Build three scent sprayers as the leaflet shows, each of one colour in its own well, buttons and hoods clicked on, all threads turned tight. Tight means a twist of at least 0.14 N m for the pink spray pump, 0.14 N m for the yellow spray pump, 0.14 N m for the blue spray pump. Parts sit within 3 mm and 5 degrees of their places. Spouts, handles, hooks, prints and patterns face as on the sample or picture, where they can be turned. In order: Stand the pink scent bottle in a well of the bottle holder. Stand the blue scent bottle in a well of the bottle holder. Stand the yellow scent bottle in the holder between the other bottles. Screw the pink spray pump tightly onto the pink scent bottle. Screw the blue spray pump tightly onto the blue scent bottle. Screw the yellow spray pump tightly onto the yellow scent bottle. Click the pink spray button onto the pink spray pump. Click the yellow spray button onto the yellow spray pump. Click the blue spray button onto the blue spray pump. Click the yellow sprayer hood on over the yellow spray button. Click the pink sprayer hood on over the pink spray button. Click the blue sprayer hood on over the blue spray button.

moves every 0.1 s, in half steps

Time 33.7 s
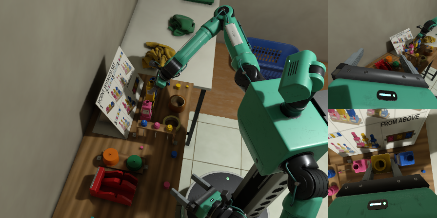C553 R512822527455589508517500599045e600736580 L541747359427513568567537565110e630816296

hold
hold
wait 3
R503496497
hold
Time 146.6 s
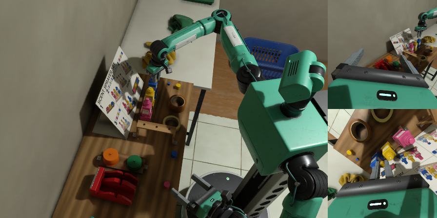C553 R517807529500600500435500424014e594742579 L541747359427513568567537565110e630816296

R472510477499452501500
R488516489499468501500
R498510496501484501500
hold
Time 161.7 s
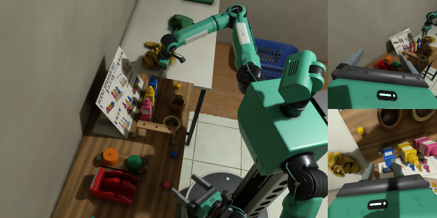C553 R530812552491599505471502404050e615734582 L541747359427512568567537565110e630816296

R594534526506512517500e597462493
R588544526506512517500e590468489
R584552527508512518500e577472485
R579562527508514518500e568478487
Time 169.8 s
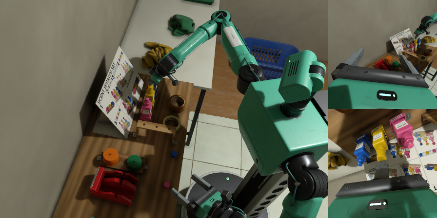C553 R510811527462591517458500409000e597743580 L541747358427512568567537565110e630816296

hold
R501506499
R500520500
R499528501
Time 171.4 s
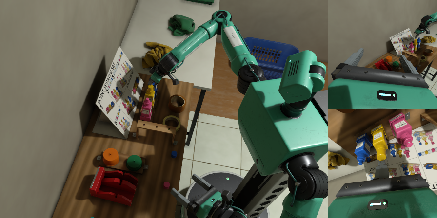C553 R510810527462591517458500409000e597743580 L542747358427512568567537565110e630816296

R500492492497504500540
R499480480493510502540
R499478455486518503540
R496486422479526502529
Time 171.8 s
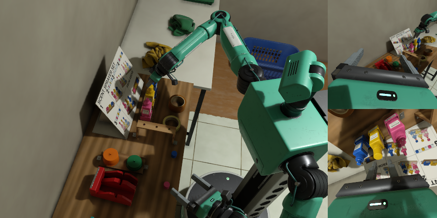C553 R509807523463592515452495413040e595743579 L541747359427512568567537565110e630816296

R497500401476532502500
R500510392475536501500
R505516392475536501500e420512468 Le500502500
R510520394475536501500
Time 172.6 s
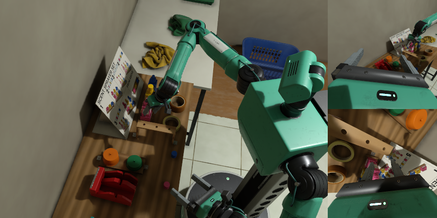C553 R512815478466594499415469457050e563751564 L541747358427512568567537565110e630816296

R525530397474536495500e430528443
R528530400474538495500e435528441
R531530400474538495500
R534532403474538492500
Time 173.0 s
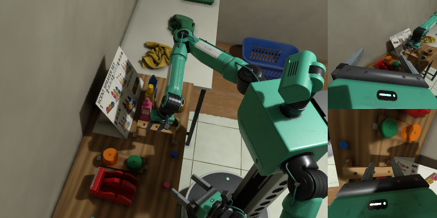C553 R517822456468594491407467488050e549758552 L541747358427512568567537565110e630816296

R535532404476538491500
R540534405476538491500
R541534407476536491500
R543536408476536491500
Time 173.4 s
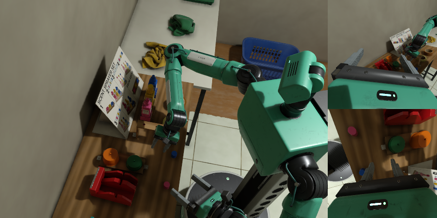C553 R525829435470594483406474520050e540770537 L541747358427512568567537565110e630816296

R544538410477536489500e478562430
R547540412476538488500e487564430
R546544417477536487500
R545548424477534487500
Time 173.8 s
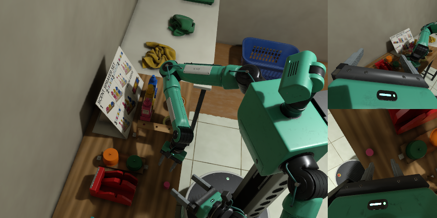C553 R535839416473593475413488548050e537784522 L541747358427512568567537565110e630816296

R535544440481530488500
R522538463487522490500
R509526481493512496500
hold
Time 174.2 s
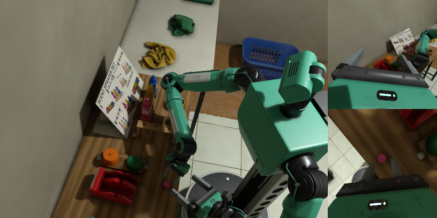C553 R540847406474592470422499563050e540795514 L541747358427512568567537565110e630816296

R503500500497500500500
hold
R501500501500500500500
R500506500
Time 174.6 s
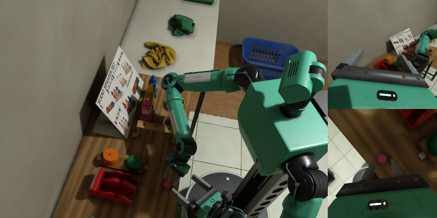C553 R540848406474591469422499563050e541796515 L541747358427512568567537565110e630816296

R496516496
R493528493
R491536489
R491536489
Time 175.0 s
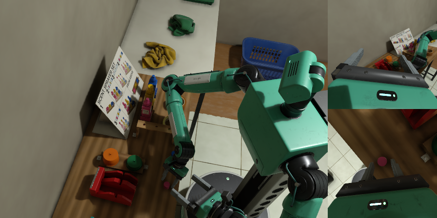C553 R538853404474592469422499563050e542798513 L541747358427512568567537565110e630816296

R493528490
R497518494e497502492
hold
R500500500
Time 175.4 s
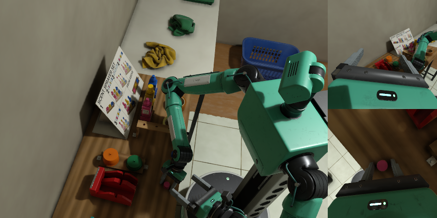C553 R537858403474592469422499563050e542799511 L541747358427512568567537565110e630816296

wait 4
R503498503
hold
hold
hold
R501498501500500500460
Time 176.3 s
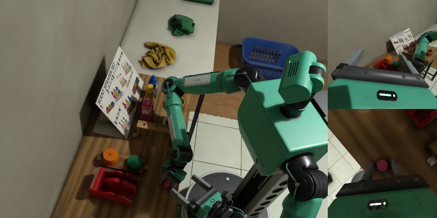C553 R537858403474592469422499563050e542799512 L541747358427512568567537565110e630816296

R501498501500500500460
R500498503500500500460
R501498501500500500471
R501498501
hold
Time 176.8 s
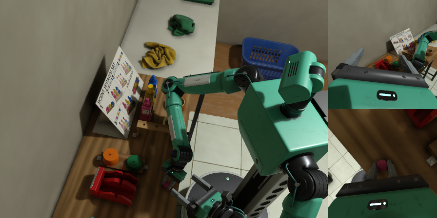C553 R537858403474592469422499563028e542799512 L541747358427512568567537565110e630816296

R501490501
R501474501
R496454507500502500500
R488438519500504500500
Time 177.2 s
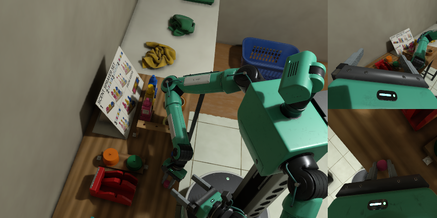C553 R536853404474592469423499563028e541797512 L541747358427512568567537565110e630816296

R476432537501510499500
R462436560503520497500
R455442576503526497500e500454558
R456446585503528497500e506452563
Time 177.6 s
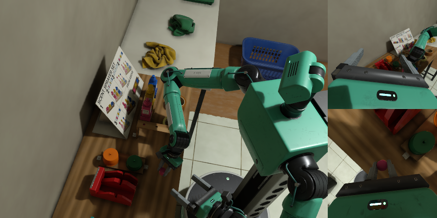C553 R529839415472592474432500573028e540789522 L541747358427512568567537565110e630816296

R457450589503528497500e515456569
R462454593501530499500e522458570
R467456593501530499500
R470456596501530499500
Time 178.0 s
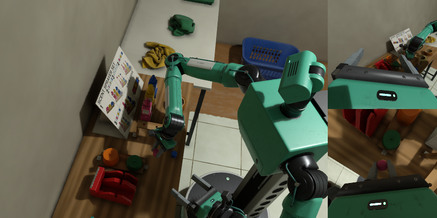C553 R520829435468593481449500586028e544779537 L541747358427512568567537565110e630816296

R473458598503530500500
R476460601503530500500
R482462601503528500500
R486462602501528501500
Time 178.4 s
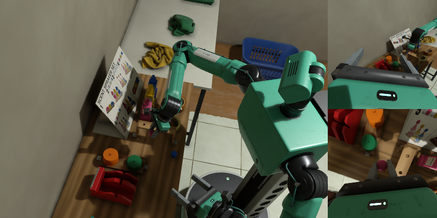C553 R515820456466593490470499595028e553770552 L541747358427512568567537565110e630816296

R490464601500530503500e557448565
R494466602500530503500
R497464605500530503500
R503468605500530503500
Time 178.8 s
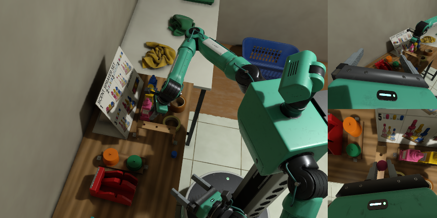C553 R513813479462593497492499600028e568759566 L541747358427512568567537565110e630816296

R506472605500528503500
R511476602500528503500
R514486584500524503500
R512498561500518503500
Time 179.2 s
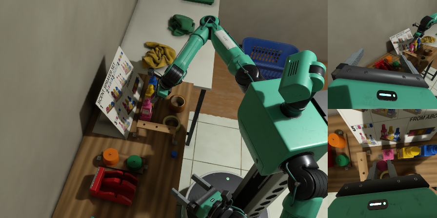C553 R515808500460592505512500599028e585747576 L541747359427512568567537565110e630816296

R507504534501510501500
hold
hold
hold
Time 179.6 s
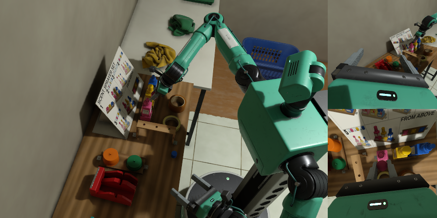C553 R515809505460591507517500599028e588745577 L541747358427513568567537565110e630816296

hold
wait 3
R503498497
hold
hold
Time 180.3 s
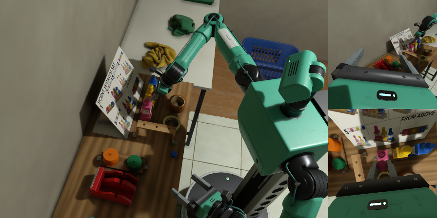C553 R515809504460591507516500599028e588745577 L541747358427512568567537565110e630816296

hold
R487500502
R470504505
R463514504
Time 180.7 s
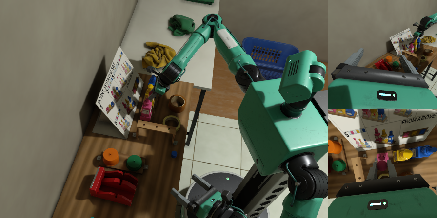C553 R511810505460592507517499599028e586746577 L541747358427512568567537565110e630816296

R469524504499500501500
R482532502
R497532500
R504530498
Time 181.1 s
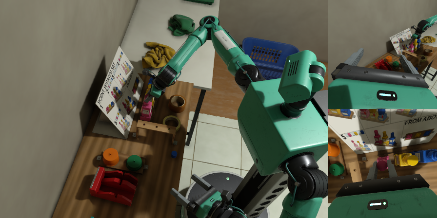C553 R507817506460591507516500599028e584749575 L541747359427512568567537565110e630816296

R501526499
R501514499
R503506500
hold
hold
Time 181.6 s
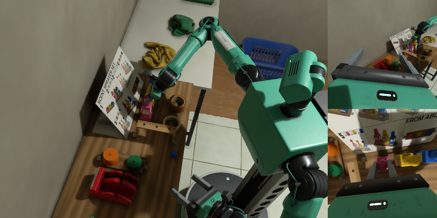C553 R507819505459591507516500599028e583750575 L542747358427512568567537565110e630816296

R503504500500500500510
R503498500
R501484501
R501466501
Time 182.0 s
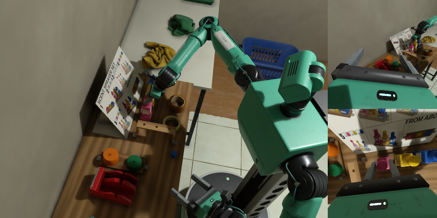C553 R507817506459591507516500599038e583750575 L541747359427513568567537565110e630816296

R500460500
R499464499
R499476499
hold
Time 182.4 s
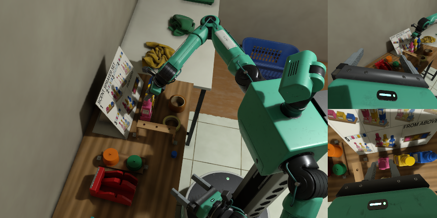C553 R506811505459591507516500599038e584748576 L541747358427512568567537565110e630816296

hold
hold
R503498500500500500462
hold
hold
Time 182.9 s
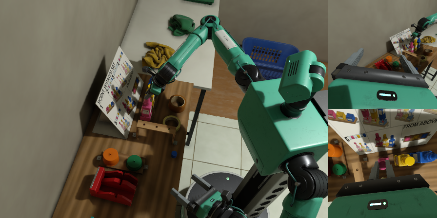C553 R507811506460591507516500599009e584748576 L541747358427512568567537565110e630816296

hold
R501502499
R501514499
R501526499
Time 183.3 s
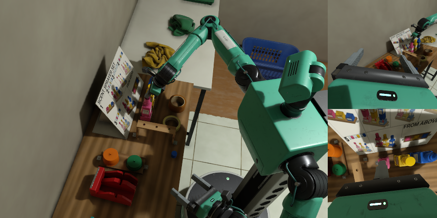C553 R506813506459591507516500599000e584749576 L541747358427512568567537565110e630816296

R501530499
R500542500
R499542499
R500540500498500496500
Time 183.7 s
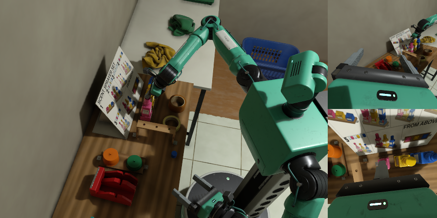C553 R506813506457590507517500599000e583749575 L543747358427512568566537565110e630816297

R500528500
R503512500
R503494500
R504480498
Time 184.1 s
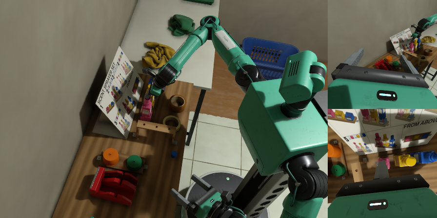C553 R506813506459591507516500599000e584749575 L541747358427513568567537565110e630816296

R504476498
hold
hold
R503498500
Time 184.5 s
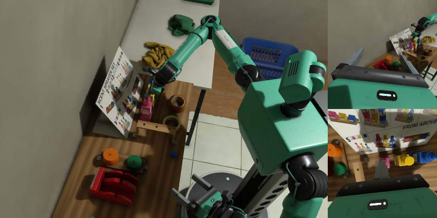C553 R507810505459591507516500599000e584748576 L542747358427512568567537565110e630816296

hold
hold
R498482493500500500540
R495464482500500500540
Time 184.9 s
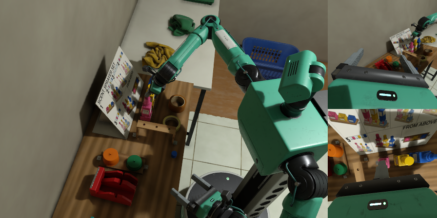C553 R506809505459591506517500599004e584748576 L541747359427512568567537565110e630816296

R489458456501500499540
R482460431501500499525e427532467
R490476411
R504492402500500500500
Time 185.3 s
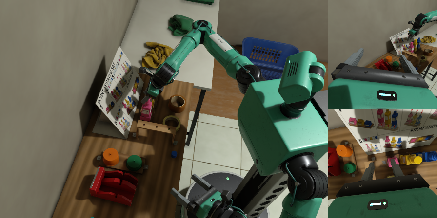C553 R503801492460591507517500599050e571754569 L541747358427513568567537565110e629816296

R523512403500500497500
R537524411
R547536418
R553542424499500499500
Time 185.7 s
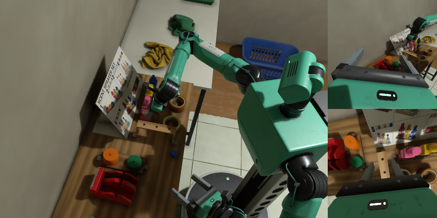C553 R510806472461592507517499599050e556763557 L541747358427512568567537565110e629816296

R559548429
R563550436500500497500
R566554444500498497500
R568556449
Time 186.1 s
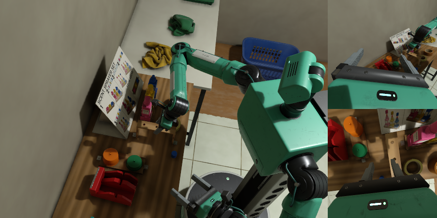C553 R522817458463592507516499599050e549774547 L541747358427512568567537565110e629816296

R571558454500500497500
R571560457e489550456
R570564464499500499500
R570566470
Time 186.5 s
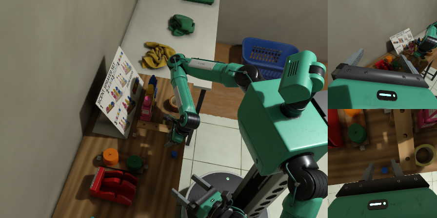C553 R537831449464593507516499599050e547785537 L541747358427512568567537565110e630816296

R567568478
R558566486
R541556497
R521540506
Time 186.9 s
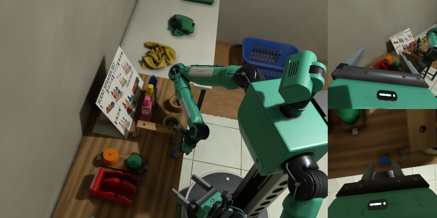C553 R549845445463593506516499599050e551796533 L541747358427512568567537565110e630816296

R510520507
hold
hold
R500498500
hold
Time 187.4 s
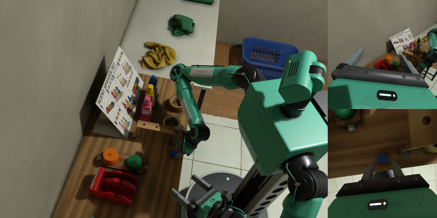C553 R550848446464593506515499599050e552797534 L541747358427512568567537565110e630816296

hold
R500498503
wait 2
R500500500
hold
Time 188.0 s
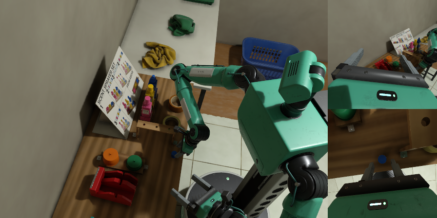C553 R550848446464593506515499599050e552796534 L541747358427512568567537565110e630816296

hold
R497510503
R493522504
R487534505e502498504
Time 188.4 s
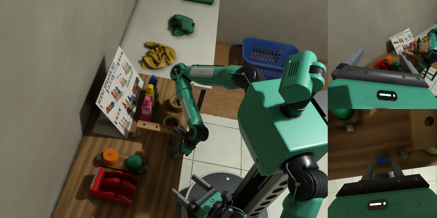C553 R549850447464593506516499599050e553797534 L541747358427512568567537565110e630816296

R486538503
R489534503
R493524502
hold
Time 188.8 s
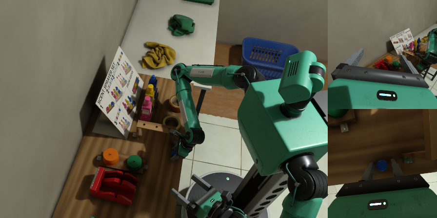C553 R546858447464593506515499599050e553797535 L541747358427512568567537565110e630816296

R500502500
hold
hold
R501498501500500500460
R501498501500500500460
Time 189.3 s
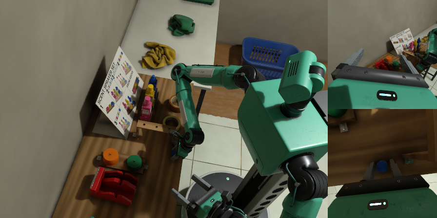C553 R546858447464593506515499599034e554797535 L541747358427512568567537565110e630816296

R501500501500500500460
R503500500500500500471
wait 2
R501490501
R501474501
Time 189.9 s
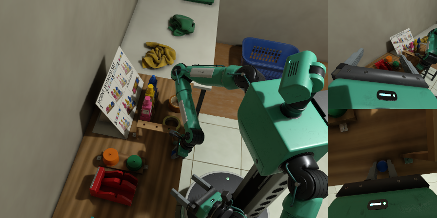C553 R546857447464593506515499599028e553797535 L541747358427512568567537565110e630816296

R498456496500502500500
R497440486
R487426482500504500500
R473412488500506500500e463466481
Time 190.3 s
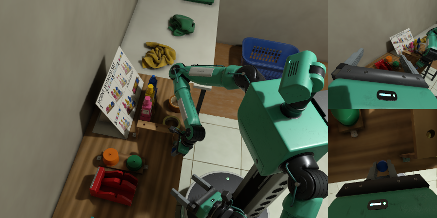C553 R544845445464593507517499599028e550795533 L541747358427512568567537565110e630816296

R463408501500510500500e453436491
R457408517500512500500e462426508
R453414532501512499500e481434529
R452422545501510499500
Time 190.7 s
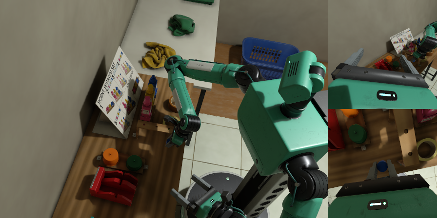C553 R535826448465593510525499597028e543781534 L541747358427512568567537565110e630816296

R452428557500510500500
R452434565500512500500
R455440571500512500500
R457444578500512500500
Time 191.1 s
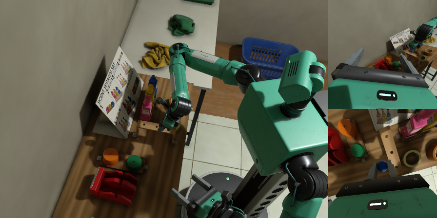C553 R524811461467594512533499594028e547770546 L541747358427512568567537565110e630816296

R460450580500510500500
R464454584501510501500
R470458590501512501500
R474464594500512500500
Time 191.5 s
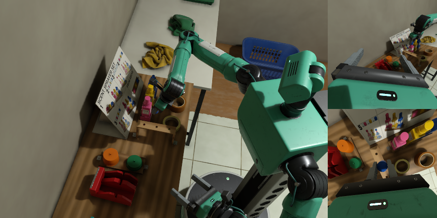C553 R516802479468594515541500591028e559760560 L541747358427512568567537565110e630816296

R479470595500512500500
R484476598501512501500
R489482602501512501500
R496488603501510501500
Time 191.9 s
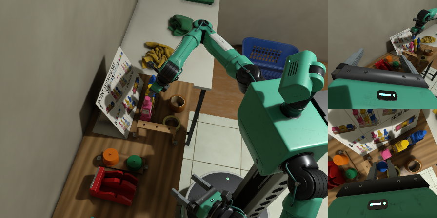C553 R512796501469594517549500587028e575751572 L541747358427512568567537565110e630816296

R503494602501510501500
R510502600501512501500
R517510599500512500500
R524520597500512500500
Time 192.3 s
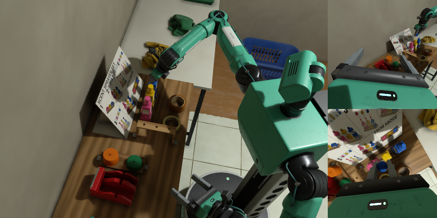C553 R513797524471593520556500583028e594741579 L541747358427512568567537565110e630816296

R528528590500510500500
R532538583501510501500e568462509
R527542561501510501500e547476506
R518538536500508500500e520490502
